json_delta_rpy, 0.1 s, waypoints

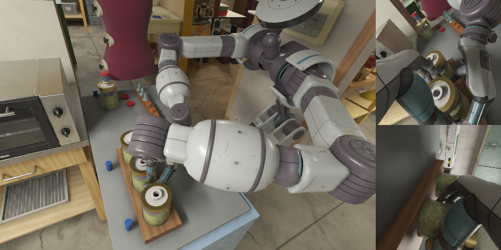R 753 351 76, 86 18 -48, -20 98 0, 79, tips 22 8 153, 33 108 154, 9 107 154. L 757 354 150, 1 0 -100, -26 97 0, 83, tips 22 -7 153, 34 -110 154, 9 -111 154. Camera 783 772 673, -27 -71 -64, -96 27 11

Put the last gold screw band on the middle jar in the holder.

{"right": {"position": {"x": -1.4, "y": -0.2, "z": 0.5}, "rotation": {"roll": 0.3, "pitch": -0.2, "yaw": -0.5}, "grip": 0.54, "thumb": {"thumb_x": 1.9, "thumb_y": 30.1, "thumb_z": -2.9}, "index": {"index_x": -1.1, "index_y": -15.3, "index_z": -0.7}, "middle": {"middle_x": -0.3, "middle_y": -16.3, "middle_z": -2.8}}, "left": {"position": {"x": 1.3, "y": -2.6, "z": -0.3}, "rotation": {"roll": -0.1, "pitch": 0.1, "yaw": 2.3}, "grip": 0.84, "thumb": {"thumb_x": -1.1, "thumb_y": 10.7, "thumb_z": 0.0}, "index": {"index_x": -1.0, "index_y": -8.4, "index_z": 0.0}, "middle": {"middle_x": 0.0, "middle_y": -8.4, "middle_z": 0.0}}}
